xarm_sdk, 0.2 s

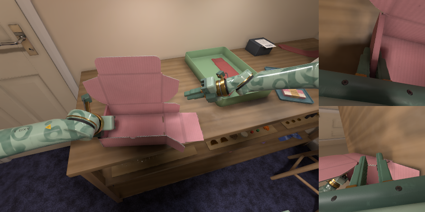R 575 -224 886, 38 76 -52, 3 -58 -82, 19. L 541 129 835, 61 -9 -79, -14 -99 0, 9. Base. Head -11 48. Camera 162 -16 1319, 65 -13 -75, -19 -98 0
right.set_servo_cartesian([575.2, -223.6, 886.0, -122.6, -14.1, -17.9])
right.set_gripper_position(150)
left.set_servo_cartesian([540.6, 129.1, 835.5, 179.8, -38.2, -8.0])
left.set_gripper_position(69)
base.move(0.0, 0.0, 0.0)
head.move(-11.1, 48.4)

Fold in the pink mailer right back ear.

right.set_servo_cartesian([578.4, -225.0, 879.9, -124.4, -8.8, -20.5])
left.set_servo_cartesian([540.9, 129.0, 824.1, 179.6, -38.0, -7.9])
left.set_gripper_position(3)
base.move(-0.1, 0.1, 0.0)
